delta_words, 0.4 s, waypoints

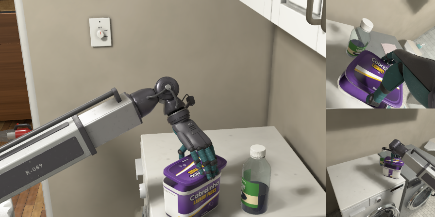R 86 649 1103, 0 100 1, 70 1 -72, 93, tips 15 -17 118, 22 106 118, 4 107 121, -12 111 116, -28 99 100. Camera 806, -1 39 92, 100 2 0

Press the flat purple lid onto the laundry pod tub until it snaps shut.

R left 3 down 8 away 9 tipnear 1 tipright 1t499504501i499494502m500499500l500500500
